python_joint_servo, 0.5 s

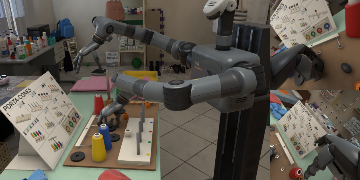R joints 72 87 -48 92 -94 74 -156, 599 -296 272, 0 0 -100, 100 0 0, 96, tips 17 -13 122, 29 106 123, 6 107 125, -18 107 121. L joints 85 21 -79 81 -130 75 -98, 548 -135 25, 1 0 -100, -100 2 -1, 53, tips 16 -11 123, 27 -80 125, 6 -80 124, -13 -41 67. Torso joints 555. Camera 749 888 623, -29 -88 -37, -95 32 -3
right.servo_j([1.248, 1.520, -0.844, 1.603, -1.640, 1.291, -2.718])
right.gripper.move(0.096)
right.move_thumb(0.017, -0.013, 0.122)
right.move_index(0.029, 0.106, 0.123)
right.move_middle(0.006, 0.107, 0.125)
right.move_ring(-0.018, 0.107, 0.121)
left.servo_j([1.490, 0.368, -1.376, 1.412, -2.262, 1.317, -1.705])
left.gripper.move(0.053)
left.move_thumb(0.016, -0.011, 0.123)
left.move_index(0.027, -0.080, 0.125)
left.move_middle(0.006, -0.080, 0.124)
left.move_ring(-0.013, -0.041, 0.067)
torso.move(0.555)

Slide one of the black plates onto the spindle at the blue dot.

right.servo_j([1.249, 1.522, -0.843, 1.606, -1.640, 1.293, -2.716])
left.servo_j([1.510, 0.408, -1.363, 1.467, -2.233, 1.315, -1.747])
left.gripper.move(0.037)
left.move_thumb(0.017, -0.017, 0.123)
left.move_index(0.027, -0.078, 0.124)
left.move_middle(0.006, -0.079, 0.124)
left.move_ring(-0.013, -0.041, 0.061)
